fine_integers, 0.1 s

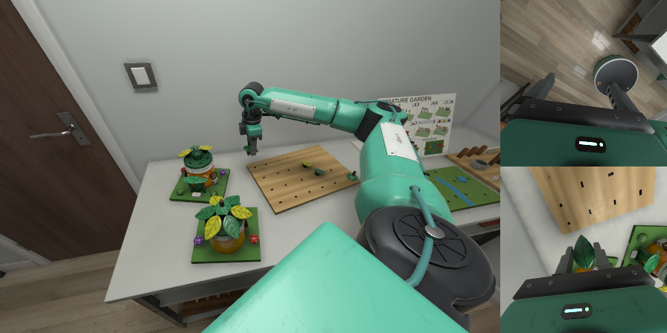R 575 -415 161, 0 0 -100, -91 42 0, 40. L 359 502 314, 0 0 -100, 0 -100 0, 110. Base. Head -38 42. Camera 119 -51 596, 58 -46 -67, -61 -79 0
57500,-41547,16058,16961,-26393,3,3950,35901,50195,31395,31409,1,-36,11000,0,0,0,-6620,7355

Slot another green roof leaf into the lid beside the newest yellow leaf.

59931,-36611,18805,15768,-27209,-52,2950,35914,50227,31380,31399,2,-39,11000,2,0,-1,-6617,7355
